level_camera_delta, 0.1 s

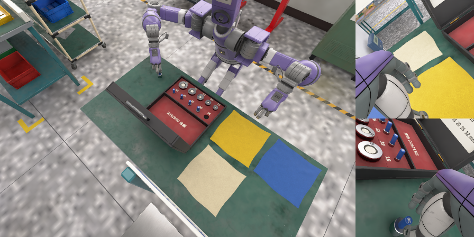R -128 843 785, 0 100 0, 7 0 -100, 28, tips 15 26 124, 23 69 125, 6 69 125, -10 40 66. L 398 727 404, 0 100 0, 66 1 75, 40, tips 15 -19 124, 24 -74 125, 7 -74 125, -10 -40 66. Base. Camera 919, -1 89 45, 100 1 0

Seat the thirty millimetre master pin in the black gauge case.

R500519500500500500499t500498500i501500500m500501500r500500501 L500500500t500500500m500500500r500500500 B500500500
